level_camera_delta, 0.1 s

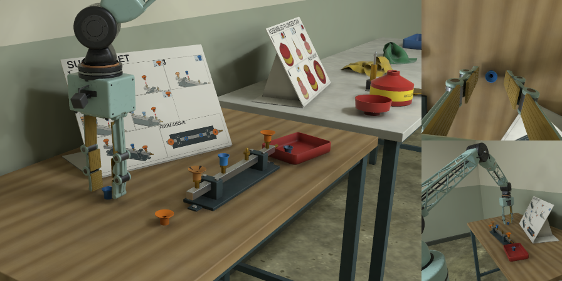R -223 483 1129, 0 100 0, -83 0 56, 57. Base. Camera 1370, 0 32 95, 100 -1 0

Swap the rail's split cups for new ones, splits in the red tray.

R500504500500500500479 B500500500
